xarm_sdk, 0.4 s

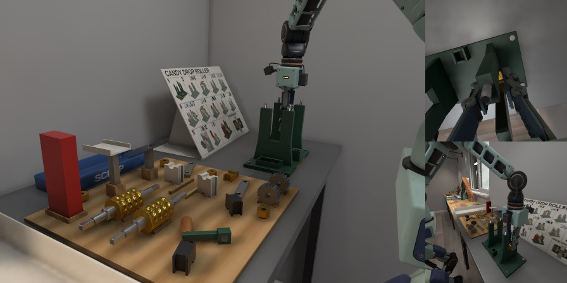R 408 -395 102, 1 0 -100, 0 -100 0, 23. Base. Camera 150 548 312, 47 -84 -28, -87 -49 3
arm.set_servo_cartesian([407.7, -395.3, 101.9, 179.7, -0.3, 0.0])
arm.set_gripper_position(139)
base.move(0.0, 0.0, 0.0)

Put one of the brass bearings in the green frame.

arm.set_servo_cartesian([406.7, -395.3, 99.2, 179.7, -0.3, 0.0])
arm.set_gripper_position(233)
base.move(-0.2, -0.1, 0.0)
